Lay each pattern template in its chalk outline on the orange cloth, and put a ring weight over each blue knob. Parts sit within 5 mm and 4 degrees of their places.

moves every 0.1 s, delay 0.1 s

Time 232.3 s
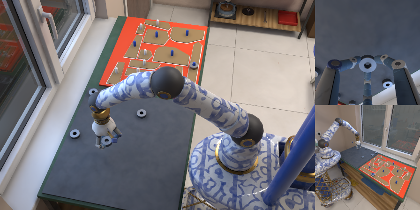C551 R452786439499600500400499494037t500474646i523513646m476513646e511671415

R541499554
R541499553e514493525
R541499553500501499500
R540499552500502500500
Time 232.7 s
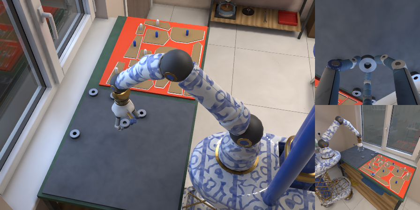C551 R470786462500600499400500495037t500474646i523513646m476513646e517668427

R541499554
R541499553501501500500
R540500552501501499500
R540500552500501499500
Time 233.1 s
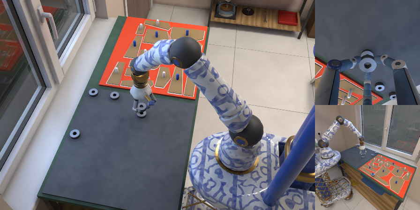C551 R485786482499600500400499497037t500474646i523513646m476513646e523667437

R540499553500502500500
R541499553
R541500553
R540500553501501500500
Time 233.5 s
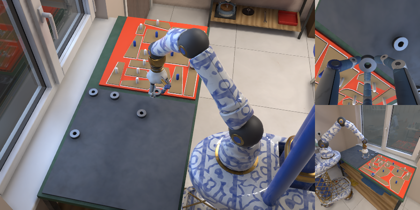C551 R505786507500600499400500499037t500474646i523513646m476513646e532671454

R540499552
R537499547500501500500e514517526
R532500542500501500500
R523500531501501500500
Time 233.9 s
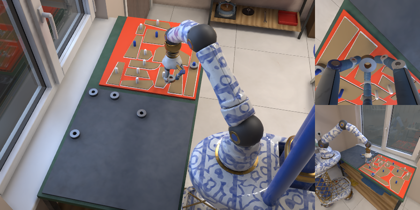C551 R521786528500600499400500501037t500474646i523513646m476513646e539679466

R516499520
R508499510
hold
hold
